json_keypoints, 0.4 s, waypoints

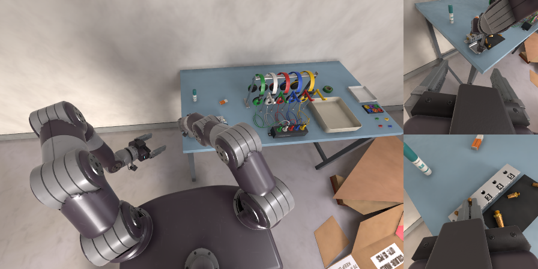R 622 -119 51, 59 -47 -66, -64 -77 -1, 8. L 444 138 148, 56 -69 -45, -79 -62 -3, 94. Camera 12 -11 844, 53 -10 -84, -18 -98 0
{"right": {"points": [551.8, -62.6, 129.4, 631.0, -108.7, 50.7, 613.5, -130.0, 50.4]}, "left": {"points": [376.5, 221.1, 202.2, 399.3, 102.5, 146.9, 488.8, 173.0, 150.0]}}

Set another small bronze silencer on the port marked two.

{"right": {"points": [551.4, -62.7, 129.1, 637.5, -100.2, 50.4, 606.0, -138.5, 49.7]}, "left": {"points": [376.5, 220.3, 202.4, 399.2, 101.7, 146.9, 488.7, 172.2, 150.1]}}
